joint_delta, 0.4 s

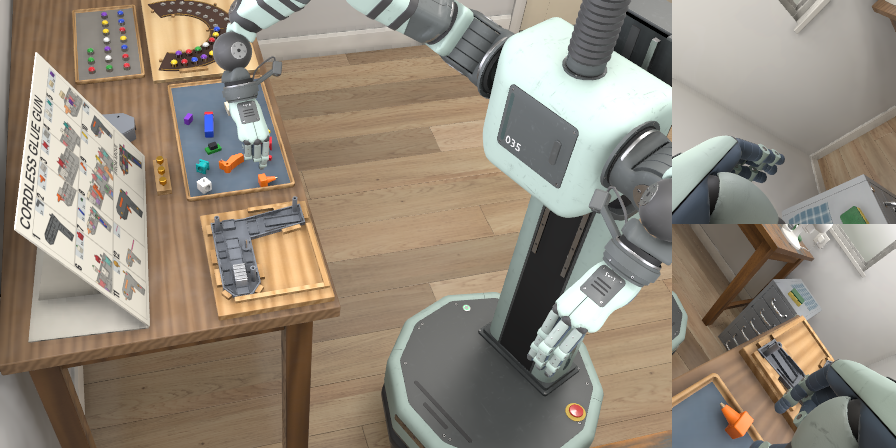R joints 130 27 -44 91 -69 -37 -80, 413 -391 72, -1 -1 -100, 27 96 -1, 18, tips 13 18 104, 13 60 105, 5 36 62, -9 34 55. L joints 170 61 50 119 79 -17 -37, 419 308 306, 0 0 -100, -100 0 0, 81, tips 13 10 103, 18 -89 104, 3 -89 105, -11 -90 102. Torso joints 665. Base. Camera 1007 569 1096, -44 -53 -73, -80 60 4

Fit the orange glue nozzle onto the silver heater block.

R494496502505503507496501t500499500i500500500m500500500r500500499 B500500500
